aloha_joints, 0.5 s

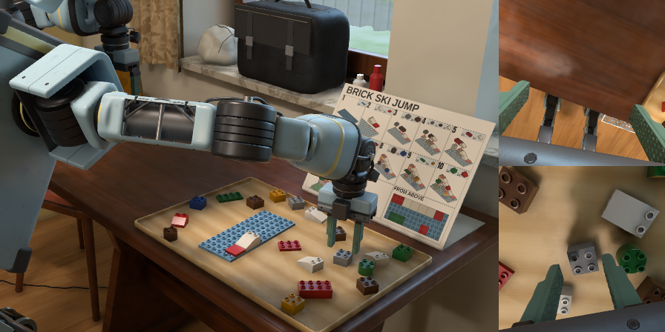R joints -38 101 45 78 100 -68 -12, 442 -623 49, 0 0 -100, 13 -99 0, 44. L joints 130 19 -85 106 102 -96 87, 431 31 245, 0 0 -100, 0 -100 0, 110. Torso joints 377. Base. Camera -590 -1144 711, 74 55 -39, 60 -80 2
[2.268, 0.340, -1.476, 1.843, 1.785, -1.673, 1.523, 1.00, -0.672, 1.770, 0.783, 1.362, 1.743, -1.193, -0.208, 0.40, 0.377, 0.000, 0.000, 0.000]

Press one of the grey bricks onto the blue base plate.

[2.268, 0.340, -1.476, 1.843, 1.785, -1.673, 1.523, 1.00, -0.737, 1.804, 0.761, 1.325, 1.783, -1.116, -0.228, 0.40, 0.377, 0.000, 0.000, 0.000]
